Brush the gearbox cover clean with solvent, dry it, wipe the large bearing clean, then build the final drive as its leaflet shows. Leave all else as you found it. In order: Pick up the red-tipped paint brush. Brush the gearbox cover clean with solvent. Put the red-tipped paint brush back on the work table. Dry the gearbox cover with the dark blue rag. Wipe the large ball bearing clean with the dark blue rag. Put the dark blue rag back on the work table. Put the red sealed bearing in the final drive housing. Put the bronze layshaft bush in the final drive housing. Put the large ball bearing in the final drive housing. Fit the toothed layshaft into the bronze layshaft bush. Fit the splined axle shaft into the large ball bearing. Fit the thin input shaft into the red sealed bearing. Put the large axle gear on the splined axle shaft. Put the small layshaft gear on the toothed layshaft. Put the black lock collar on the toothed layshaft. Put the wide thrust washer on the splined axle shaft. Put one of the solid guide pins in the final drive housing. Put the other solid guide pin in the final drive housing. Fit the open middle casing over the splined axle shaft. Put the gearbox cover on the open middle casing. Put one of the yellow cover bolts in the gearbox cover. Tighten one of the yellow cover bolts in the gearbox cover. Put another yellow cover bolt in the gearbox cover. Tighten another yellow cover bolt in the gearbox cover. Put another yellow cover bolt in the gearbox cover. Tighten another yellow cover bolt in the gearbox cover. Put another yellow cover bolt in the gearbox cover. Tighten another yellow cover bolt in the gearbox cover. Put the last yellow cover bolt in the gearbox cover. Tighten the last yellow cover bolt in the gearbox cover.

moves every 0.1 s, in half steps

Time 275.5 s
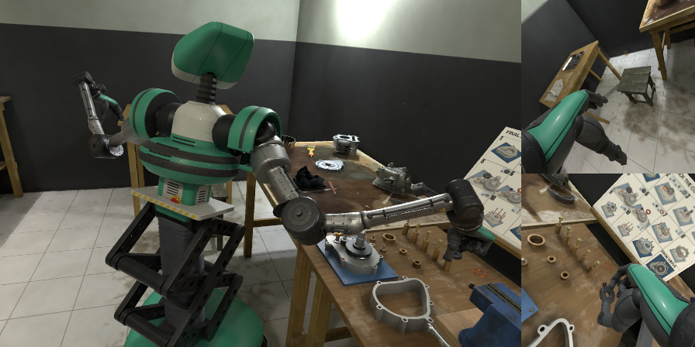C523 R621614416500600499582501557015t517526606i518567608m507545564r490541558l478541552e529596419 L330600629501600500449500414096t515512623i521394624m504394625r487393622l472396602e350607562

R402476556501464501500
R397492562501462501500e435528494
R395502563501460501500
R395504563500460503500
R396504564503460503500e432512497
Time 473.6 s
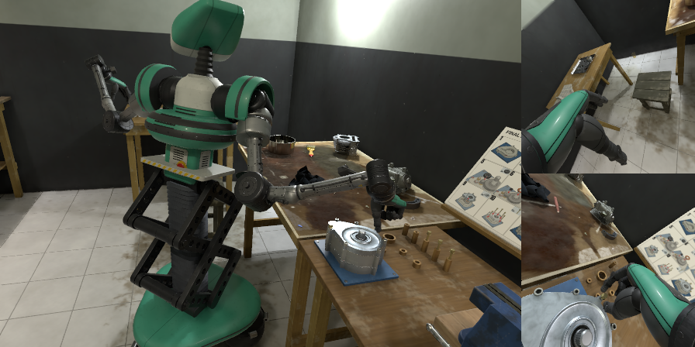C523 R588617452503600504570495571002t505535624i526559625m507544574r490541566l478540560e499598458 L327586668501600500449500414096t515512623i521394624m504394625r487393622l472396602e349592600

Rt500507499i501493499
Rt505508499i496492498
Rt507509499i495491498
Rt507504500i496494499
Ri497495498
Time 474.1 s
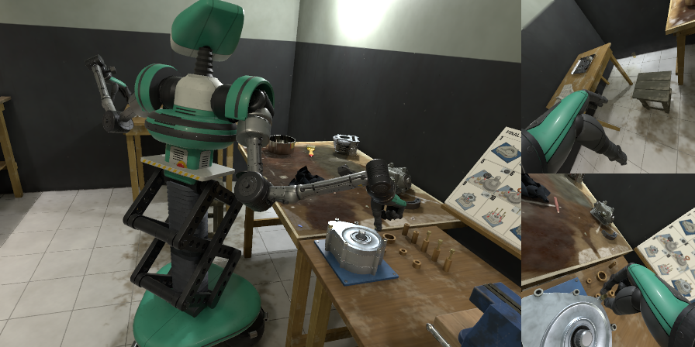C523 R588616452503600504570495571000t508541624i523555626m507544574r490541566l478540560e499598458 L327586668501600500449500414096t515512623i521394624m504394625r487393622l472396602e349592600

Rt507503499
Rt507504498i497495497
Rt508504498i497495497
Rt508505498i497494497
Rt508506498i497493498
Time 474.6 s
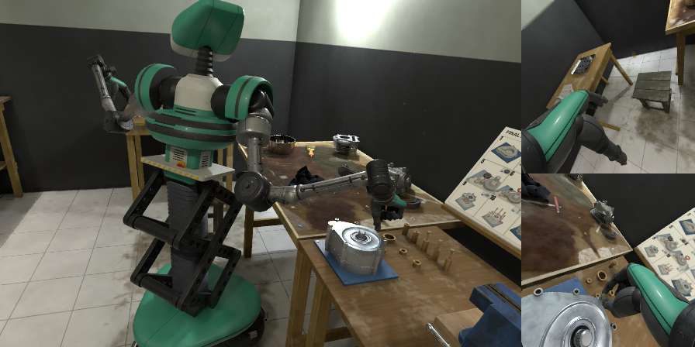C523 R588617452503600504570495571000t511538624i519557625m507544574r490541566l478540560e499598458 L327586668501600500449500414096t515512623i521394624m504394625r487393622l472396602e349592600

hold
Rt507507498
Rt503497500i499501499
Rt503494500i499505499
Rt502494500
